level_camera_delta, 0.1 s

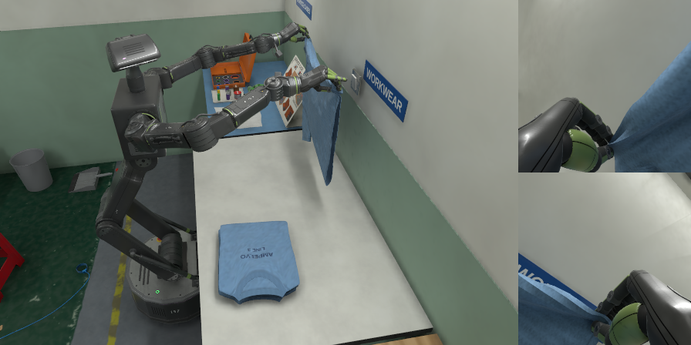R 252 586 1239, 84 53 11, 52 -85 8, 0, tips 17 31 123, 21 47 125, 3 44 124, -12 47 121, -28 88 110. L 208 625 1856, 77 43 47, -48 88 -1, 0, tips 11 -37 124, 22 -52 126, 5 -52 127, -12 -47 122, -28 -49 110. Base. Camera 1173, -1 61 79, 100 2 0

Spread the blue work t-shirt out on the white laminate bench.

R529499509501495495500t502532486i497480490m502493495r500500500l500501500 L504499507500495497500t509460479i497521490m500516492r500499500l500500500 B500500500
